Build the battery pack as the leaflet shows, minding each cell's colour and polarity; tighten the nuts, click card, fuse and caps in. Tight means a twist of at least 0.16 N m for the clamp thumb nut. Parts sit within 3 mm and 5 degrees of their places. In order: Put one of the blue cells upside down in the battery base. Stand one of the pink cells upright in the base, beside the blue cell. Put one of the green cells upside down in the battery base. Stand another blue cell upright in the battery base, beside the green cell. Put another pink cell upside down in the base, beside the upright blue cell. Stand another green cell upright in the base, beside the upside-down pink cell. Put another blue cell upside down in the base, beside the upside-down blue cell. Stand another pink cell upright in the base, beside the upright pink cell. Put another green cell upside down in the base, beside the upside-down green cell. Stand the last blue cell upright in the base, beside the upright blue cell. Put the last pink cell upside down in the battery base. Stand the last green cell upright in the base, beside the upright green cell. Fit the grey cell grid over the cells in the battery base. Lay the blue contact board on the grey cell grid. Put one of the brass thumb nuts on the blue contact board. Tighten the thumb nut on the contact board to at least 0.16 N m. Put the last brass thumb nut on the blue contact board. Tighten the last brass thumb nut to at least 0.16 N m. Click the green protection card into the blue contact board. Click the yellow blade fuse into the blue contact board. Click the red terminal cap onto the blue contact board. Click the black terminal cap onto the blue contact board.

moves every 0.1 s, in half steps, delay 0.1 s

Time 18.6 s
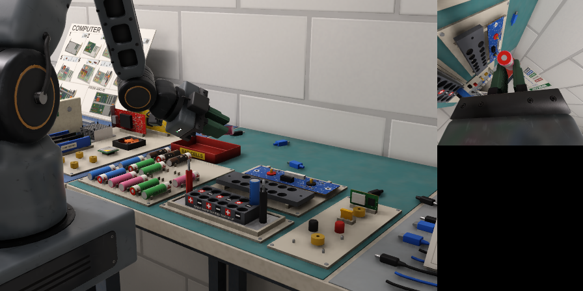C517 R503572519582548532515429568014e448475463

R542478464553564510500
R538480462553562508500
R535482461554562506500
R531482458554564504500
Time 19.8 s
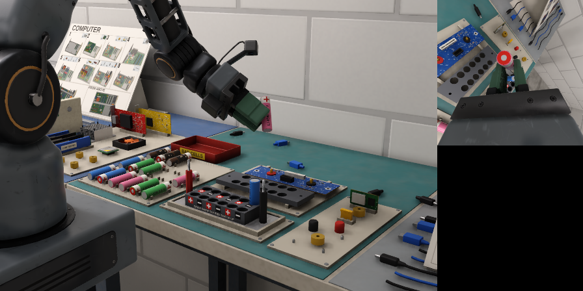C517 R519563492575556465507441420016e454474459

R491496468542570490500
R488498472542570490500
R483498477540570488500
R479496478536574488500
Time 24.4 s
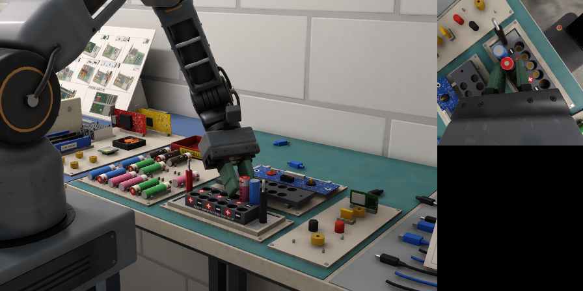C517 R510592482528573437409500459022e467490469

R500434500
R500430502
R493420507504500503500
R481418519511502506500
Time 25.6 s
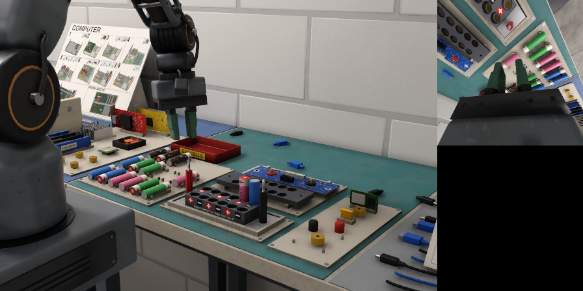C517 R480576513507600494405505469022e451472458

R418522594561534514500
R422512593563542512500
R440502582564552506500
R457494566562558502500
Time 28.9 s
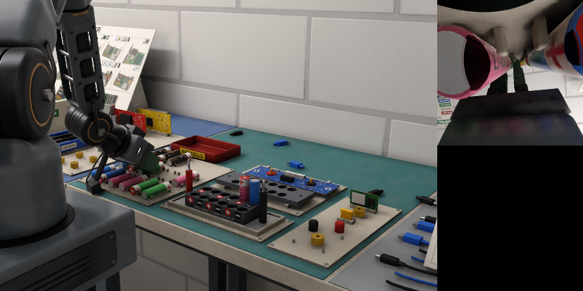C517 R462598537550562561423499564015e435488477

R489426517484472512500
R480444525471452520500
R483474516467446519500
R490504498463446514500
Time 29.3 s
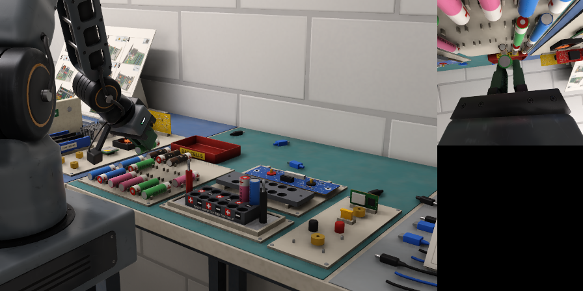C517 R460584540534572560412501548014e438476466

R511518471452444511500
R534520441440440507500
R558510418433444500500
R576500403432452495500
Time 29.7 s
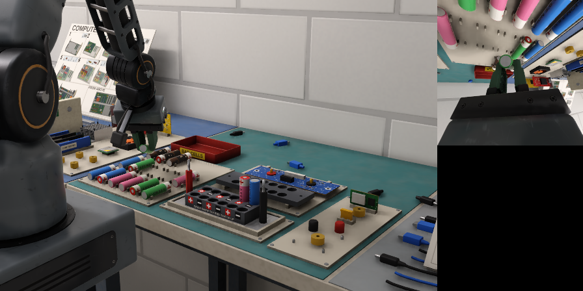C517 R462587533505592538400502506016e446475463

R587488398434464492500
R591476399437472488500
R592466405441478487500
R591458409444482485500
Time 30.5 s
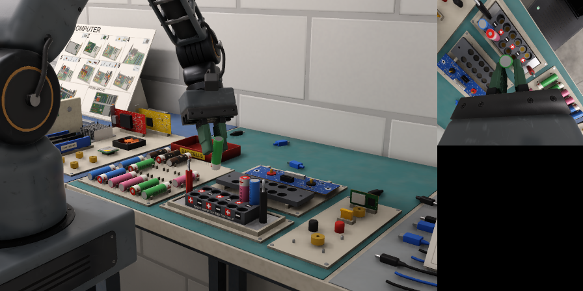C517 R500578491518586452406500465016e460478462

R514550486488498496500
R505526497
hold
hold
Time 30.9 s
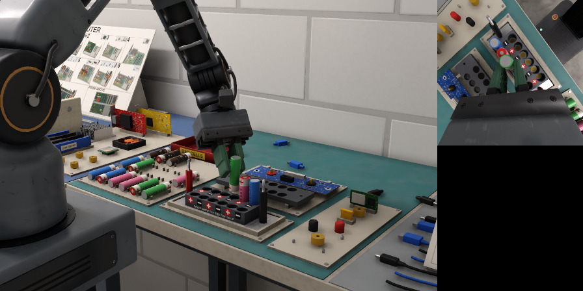C517 R506586486522579442407500464016e464485466

hold
R500502498494500497500
R501504496489500494500
R500516498
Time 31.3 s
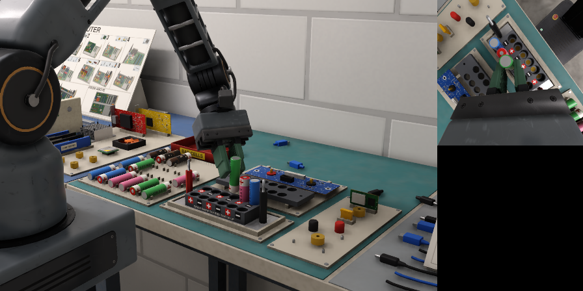C517 R506586486523578441407500464016e464485467

R500526498
R500518498
R500506502
hold
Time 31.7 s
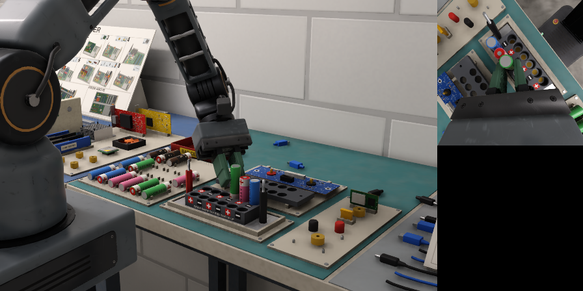C517 R506590485524575438407500464016e465489469

hold
R498508502
R498514500500500502510
R500512500500500502506
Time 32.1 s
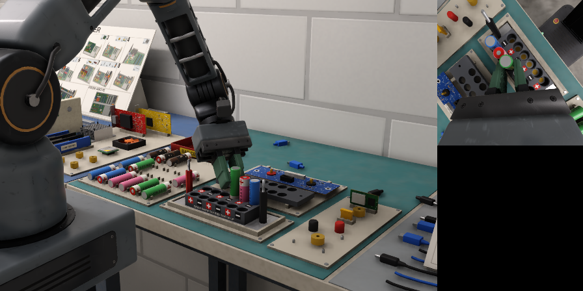C517 R506591485524575438407500464016e465489469

R500508500
hold
hold
hold
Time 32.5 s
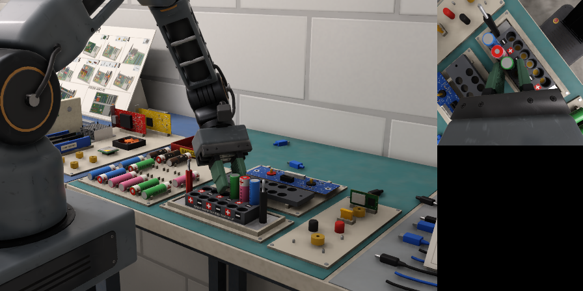C517 R506592485524575438407500464025e466490470

hold
hold
hold
hold
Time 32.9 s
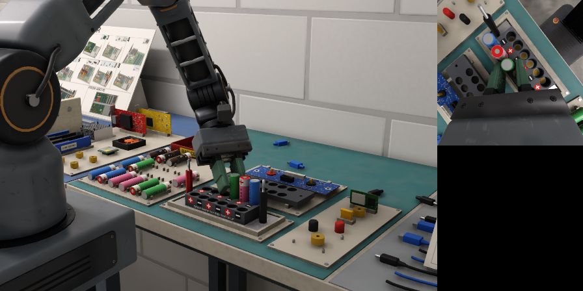C517 R506592485524575438407500464022e466490470

hold
hold
R500474500
R500446502
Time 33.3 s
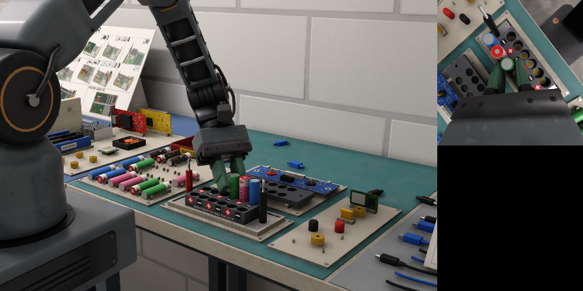C517 R506592485524575438407500464022e466490470

R498430502
R493428505504500501500
R472436524515500506500
R446448546526500512500
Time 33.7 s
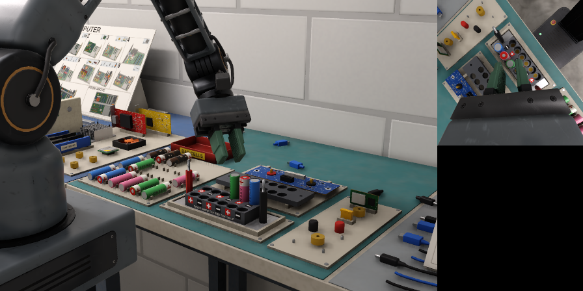C517 R505577486523577441407500464022e462482465

R423482565536502514500
R410516573542504517500
R405534574546506517500
R405538574546508517500
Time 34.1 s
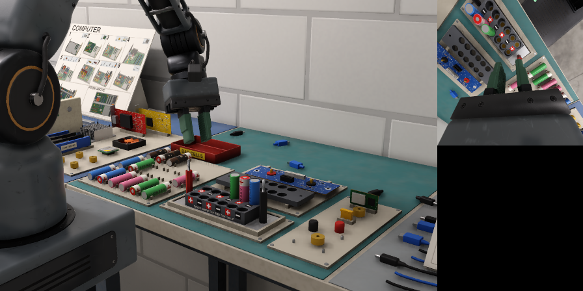C517 R487575501513593465406500465022e454475460

R403536574546512515500
R403532574546514515500
R401524573548520516500
R401518575550526514500
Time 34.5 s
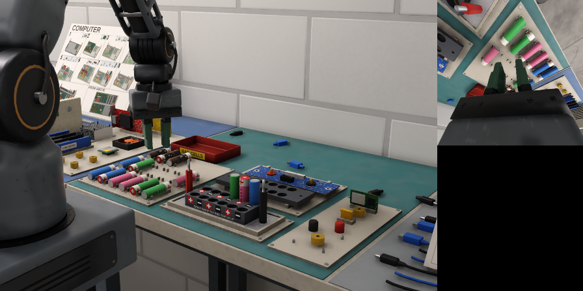C517 R466582517500600498404500473022e448473461

R399510575555534513500
R401500573559542511500
R420490558558550505500
R443486538553556500500
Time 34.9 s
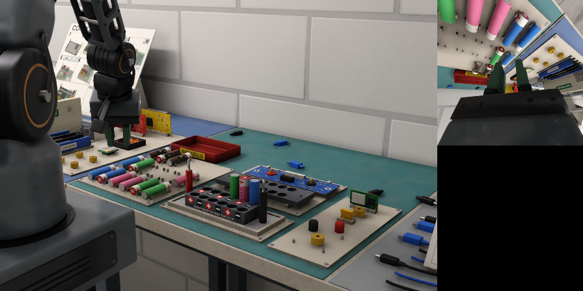C517 R445583533498592539400497500022e439472461

R470482513545556495500
R491480494536554490500
R506494475529552484500
R517522454526554478500
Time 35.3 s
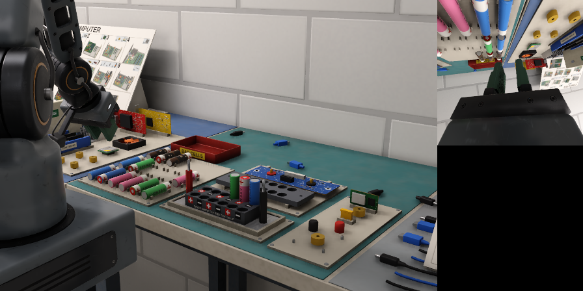C517 R439579535524575562408496539022e430470459

R520546449522548477500
R516562466514530486500
R508558485507512495500
R503532496
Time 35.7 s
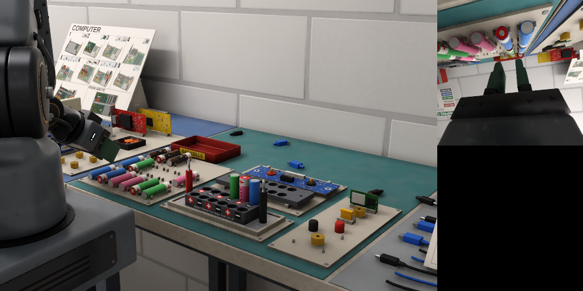C517 R442590526550562560423500564022e422478468

hold
hold
R500502500
hold
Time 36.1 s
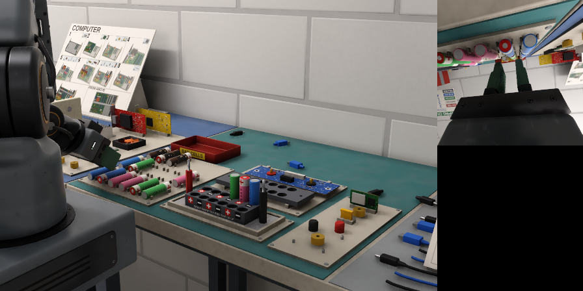C517 R442592526550562561423500564022e422481471

R500506500
R500518502
R498528502
R498526502
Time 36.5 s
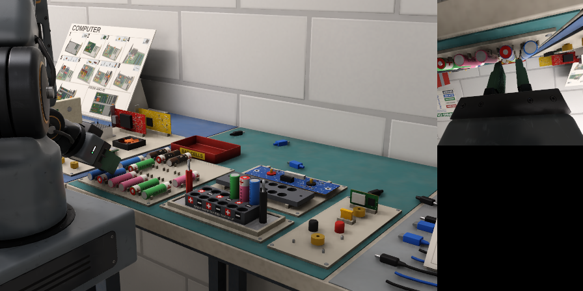C517 R442595526550562561423500564022e421483472

R500520500
R500510500
R500502500500500498478
hold
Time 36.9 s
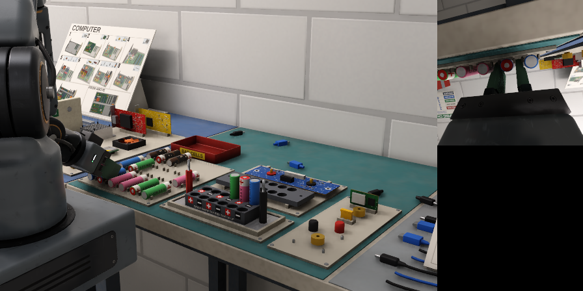C517 R442599526550561561423500564022e421486475

hold
hold
hold
hold
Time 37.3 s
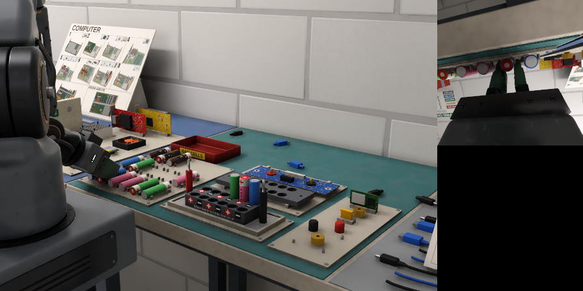C517 R442598526551561561423500564016e420486475

hold
hold
R506466501498500500500
R516432503495502493500
R550424502485504477500
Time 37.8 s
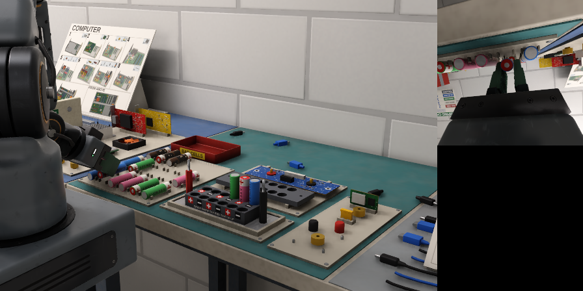C517 R443593527551561560423502564016e421484473

R589434502472508461500
R612448495459512455500
R620458483448514455500
R618466468435514461500
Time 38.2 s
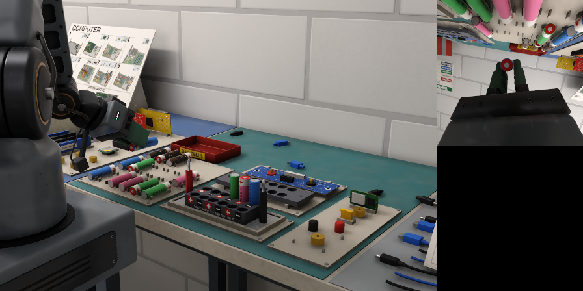C517 R463580526571557541433538564016e428477467

R615470453425516472500
R602474443421518486500
R589478437419516499500
R573482433419514515500
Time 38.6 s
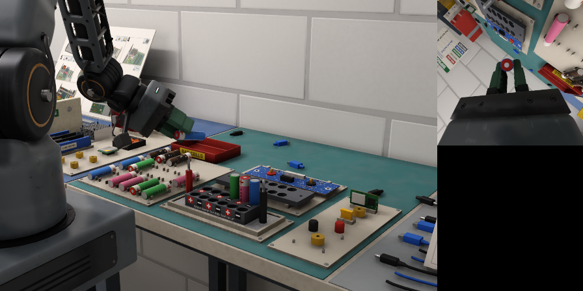C517 R486574515583556500448577537016e437477467

R562486431422512530500
R547490435428506543500
R534490441435502552500
R523490447446498562500
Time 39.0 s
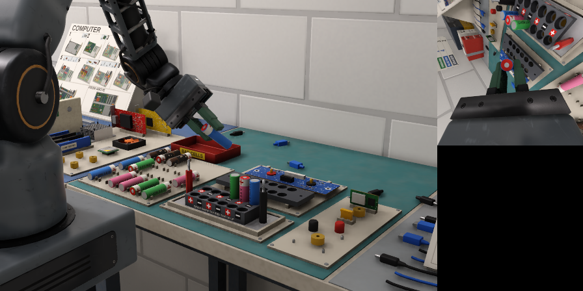C517 R499571500566564461429571497016e447477466

R515494456457494570500
R508496465468490576500
R502504472476486575500
R501538482487488555500
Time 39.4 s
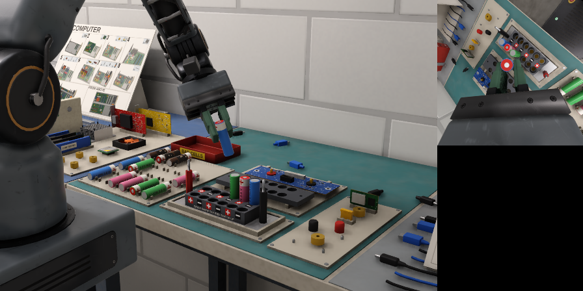C517 R502570491530576442405521477016e456477463

R499572492495494530500
R500576498
R500560498502498502500
R500532500
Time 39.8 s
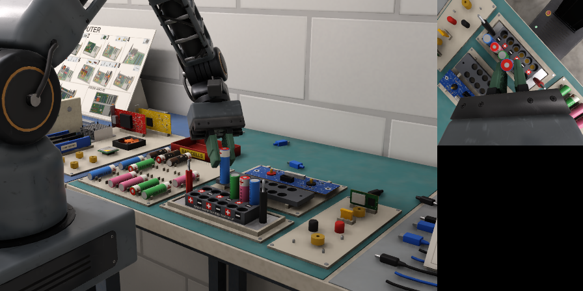C517 R502583489517578440404500473016e462484467

hold
R500498500500500500500
R498498500
R500500500
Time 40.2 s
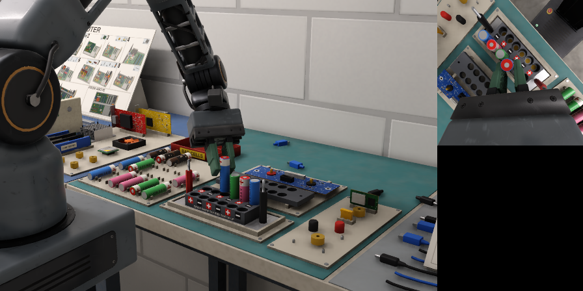C517 R502586489517579441404500472016e463486468

R500502498
R503504496
R502510498
R500514500
hold
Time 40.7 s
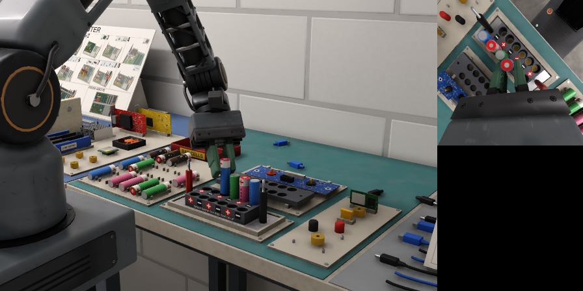C517 R502587489517579441404500472016e463487468

R500502500
hold
hold
R500512500
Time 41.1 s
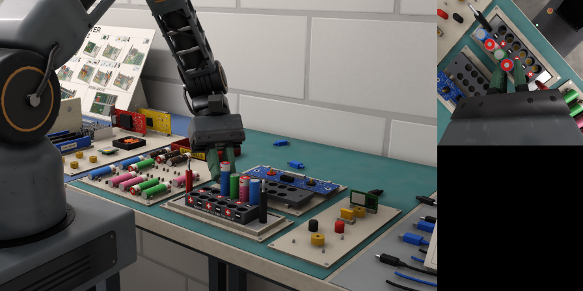C517 R502588489517579441404500472016e464488469

R500524500500500500510
R500522500500500500506
R500512500
hold
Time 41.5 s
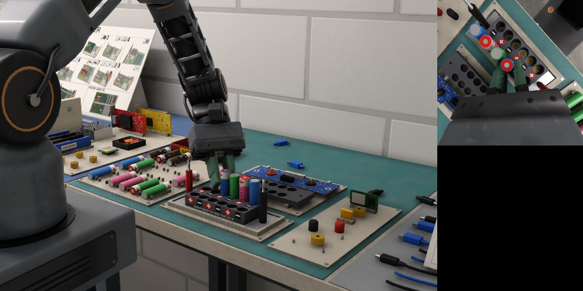C517 R502592489517579441404500472016e465490470

hold
hold
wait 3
R500472500
R502442500500498500500
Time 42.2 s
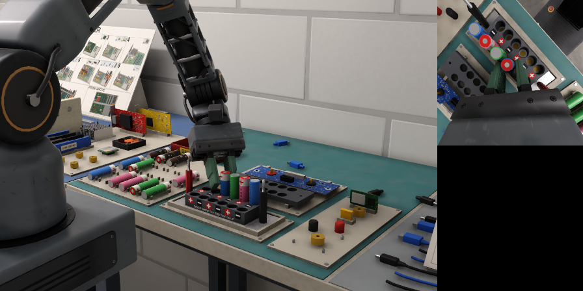C517 R502593489517579441404500472022e465490470

R512426504499490494500
R528428513498476486500
R548446530500452476500
R561468548501434468500
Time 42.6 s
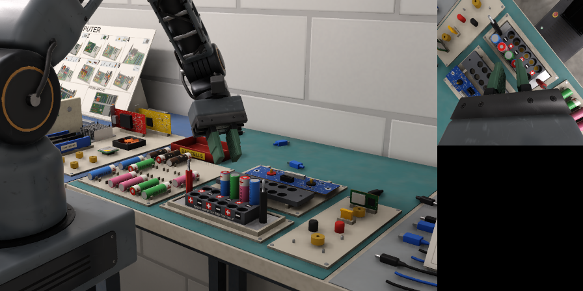C517 R505578490527577443407505464022e461482465

R556476568499424467500
R544476582499420469500
R524476593500418474500
R504478600497416479500
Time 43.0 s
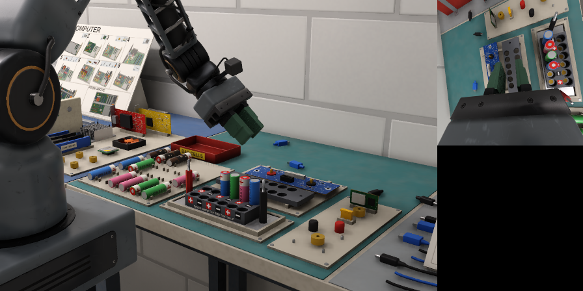C517 R517571504569566469442523422022e456480465

R482482602495416483500
R463486604492416485500
R444492598488416486500
R427500592485416490500
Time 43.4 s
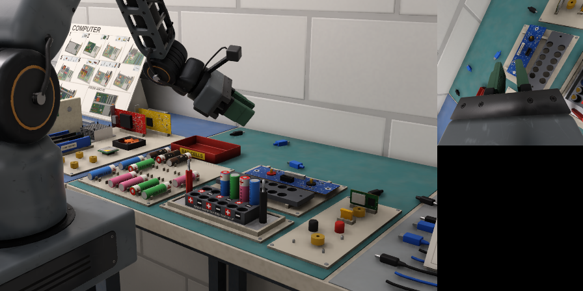C517 R514567526582554516503523403022e451478465

R413506579481416491500
R401514565477418492500
R391522550475418492500
R385528534471420491500
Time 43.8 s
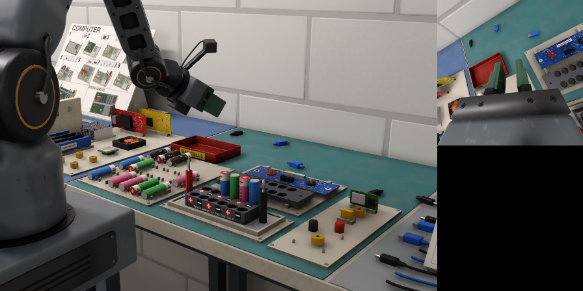C517 R495567544564554555561508421022e447476465

R384534514467422491500
R387538496465422488500
R392540479462424486500
R400544464460426484500
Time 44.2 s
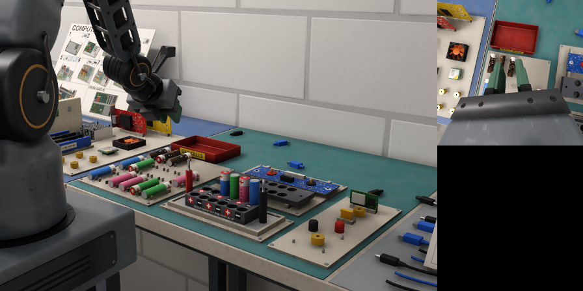C517 R471574548532565569594487469022e443474464

R410544451459428479500
R424542441457428475500
R440540432458430473500
R455536426460434469500
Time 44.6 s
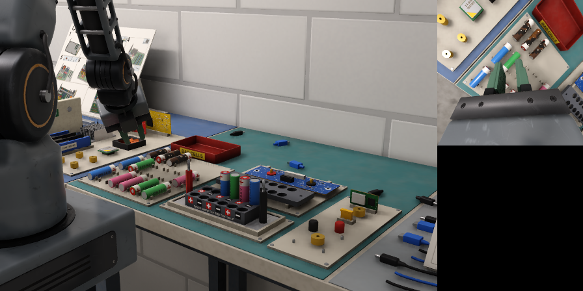C517 R451583538508582557591471528022e439473462

R471530427461434463500
R485522431462434460500
R502514438467436454500
R513508443471438453500
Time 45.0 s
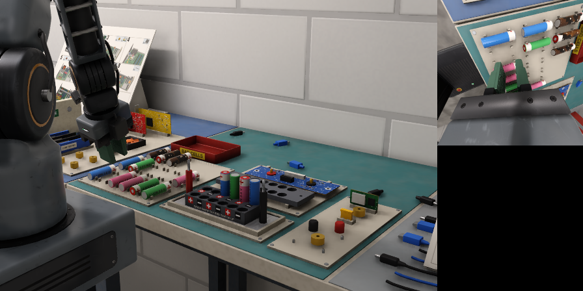C517 R445589523510593534555466576022e436471461

R521498457475438452500
R525488472478436448500
R525480486484436447500
R522472499488436446500
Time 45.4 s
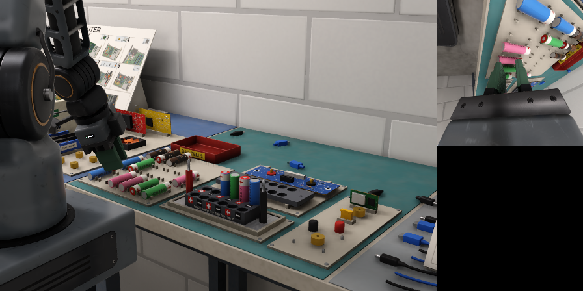C517 R449589513532591525500473596022e432470459

R516466515494436446500
R506466525500436447500
R495486534506438450500
R482516536507442457500
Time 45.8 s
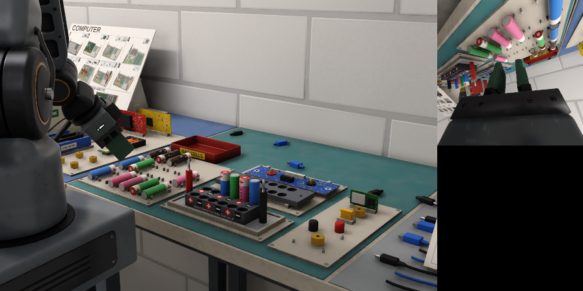C517 R452582515551575542447489584022e429469457

R482548525506462473500
R490564511504482488500
R497544504
hold
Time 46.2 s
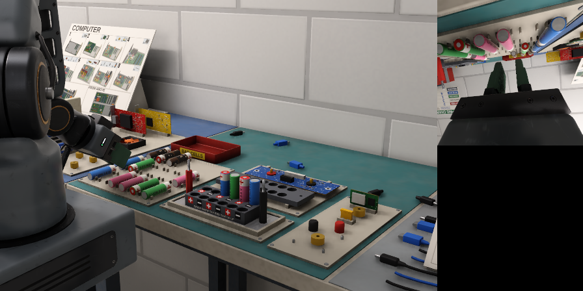C517 R449591521551562560424501565022e426478469

hold
R500500498
hold
hold
R500514500
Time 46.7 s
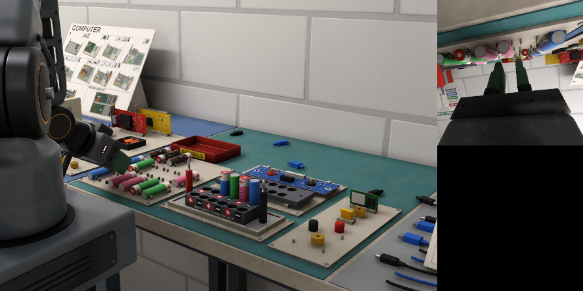C517 R449592521551562560423500564022e425480470

R500528500
R500528500500498500500
R500520500
R502512500
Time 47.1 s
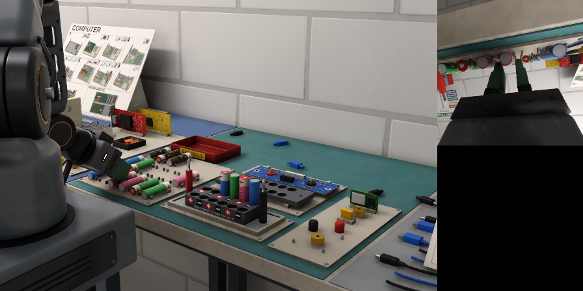C517 R449597521551562560423500564022e425483474

R500504500500500500478
hold
R500500498
hold
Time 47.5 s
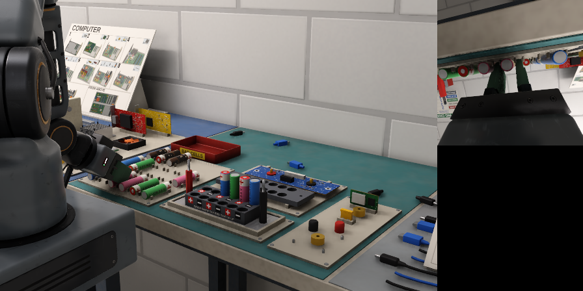C517 R449598521550562561423500564022e425485475

hold
hold
hold
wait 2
R504468499502502500500
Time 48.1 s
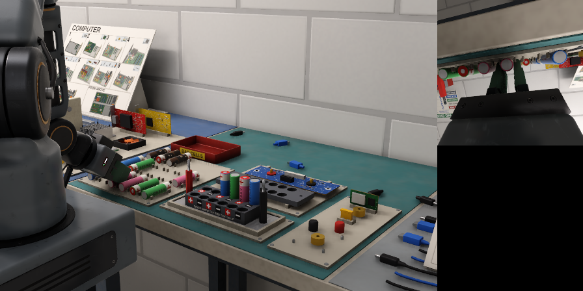C517 R449598521550561561423500564016e425485475

R510436502506508503500
R527428506518530513500
R547440509531552521500
R557458509539562522500
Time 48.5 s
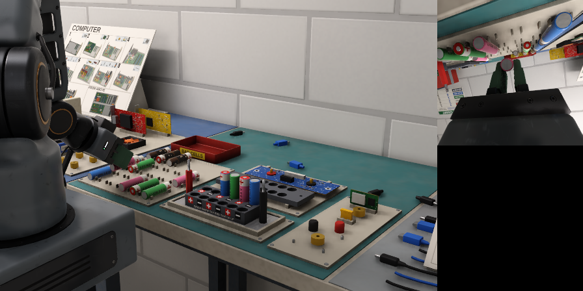C517 R452588521554560559430492571016e427477468

R561472501541564523500
R561478500543564521500
R559478495546566519500
R556480491548564520500
